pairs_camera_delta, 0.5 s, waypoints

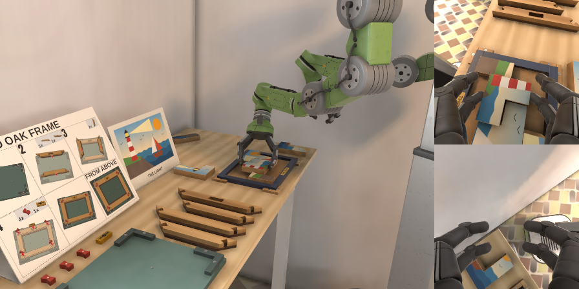R 418 -99 1580, 38 76 53, 52 30 -80, 48, tips 18 -32 131, 18 32 131, -18 31 131, -18 -32 130. L 130 59 1362, -16 93 -33, -98 -10 19, 91, tips 18 54 147, 18 -53 147, -18 -46 147, -18 46 147. Base. Camera 570, 2 -94 -34

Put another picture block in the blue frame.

R: position x=+0 y=+0 z=+0 rotation rx=+0.0 ry=+0.0 rz=-0.1 thumb thumb_x=+0 thumb_y=+0 thumb_z=+0 index index_x=+0 index_y=+0 index_z=+0 middle middle_x=+0 middle_y=+0 middle_z=+0 ring ring_x=+0 ring_y=+0 ring_z=+0 | L: position x=-2 y=+13 z=+6 rotation rx=+0.0 ry=+0.0 rz=+0.0 grip=+1 thumb thumb_x=+0 thumb_y=-1 thumb_z=+0 index index_x=+0 index_y=+0 index_z=+0 middle middle_x=+0 middle_y=+18 middle_z=-1 ring ring_x=+0 ring_y=-19 ring_z=-1 | base forward=+0 left=+0 turn_left=+0.0
